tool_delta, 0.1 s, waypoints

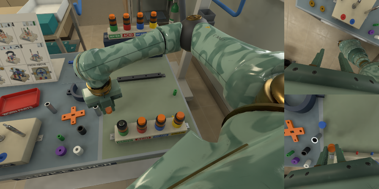R -126 437 272, -1 100 0, 91 1 42, 23. L -491 274 -47, 0 100 0, 95 0 32, 47. Base. Head -39 52. Camera 1357, 0 79 62, 100 0 0

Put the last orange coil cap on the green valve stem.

R437517446500500477489 L500500500500500501500 B500500500 E503500
